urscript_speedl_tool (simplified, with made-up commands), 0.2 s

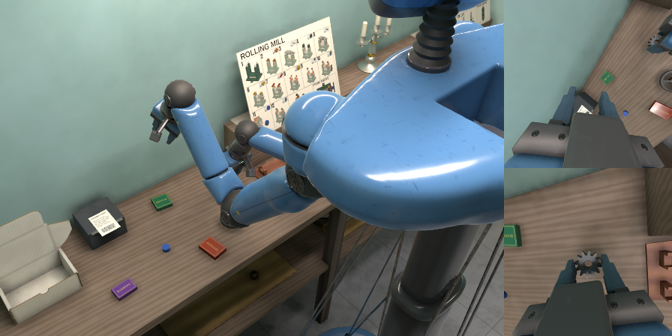R -71 1162 1252, -29 95 14, 75 13 65, 47. L -242 905 1157, -32 85 41, 75 49 -44, 44. Base. Camera 1224, 1 67 74, 100 -1 0

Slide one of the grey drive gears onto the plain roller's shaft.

right: speedl(in_tool([-0.065, 0.083, -0.084, 0.43, 0.00, 0.59]), a=5)
right: rq_move(154)
left: speedl(in_tool([-0.040, 0.016, -0.017, 0.04, 0.02, 0.00]), a=5)
left: rq_move(136)
set_base([0.000, 0.000, 0.00])
